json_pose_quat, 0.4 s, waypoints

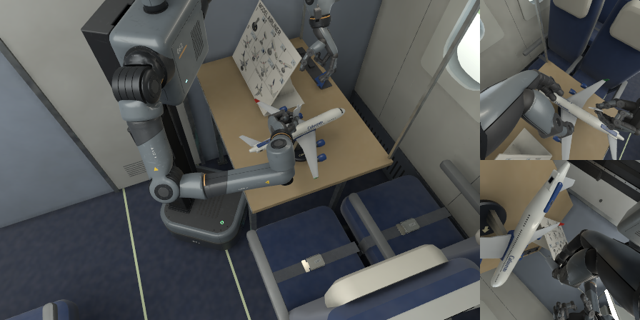R 458 -28 1105, 47 86 -20, -87 40 -30, 0, tips 17 39 123, 24 54 124, 6 53 124, -14 42 57. L 490 94 1203, -38 -50 -78, -89 -4 46, 57, tips 17 -12 124, 27 -85 125, 6 -85 124, -13 -40 67. Base. Camera 530 -736 1939, -20 51 -84, 96 27 -6
{"right": {"position": [0.458, -0.028, 1.105], "rotation": [0.588, -0.493, 0.596, 0.237], "gripper": 0.000, "thumb": [0.017, 0.039, 0.123], "index": [0.024, 0.054, 0.124], "middle": [0.006, 0.053, 0.124], "ring": [-0.014, 0.042, 0.057]}, "left": {"position": [0.490, 0.094, 1.203], "rotation": [0.332, 0.720, -0.609, 0.017], "gripper": 0.057, "thumb": [0.017, -0.012, 0.124], "index": [0.027, -0.085, 0.125], "middle": [0.006, -0.085, 0.124], "ring": [-0.013, -0.040, 0.067]}, "base": [0.000, 0.000, 0.000]}

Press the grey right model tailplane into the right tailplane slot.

{"right": {"position": [0.470, -0.097, 1.055], "rotation": [0.610, -0.592, 0.525, 0.039], "thumb": [0.019, 0.056, 0.116], "index": [0.023, 0.046, 0.121], "middle": [0.006, 0.045, 0.121], "ring": [-0.014, 0.043, 0.057]}, "left": {"position": [0.472, 0.024, 1.172], "rotation": [0.198, 0.702, -0.683, 0.033], "gripper": 0.051, "thumb": [0.017, -0.017, 0.123], "index": [0.027, -0.081, 0.125], "middle": [0.006, -0.083, 0.124], "ring": [-0.013, -0.041, 0.066]}}
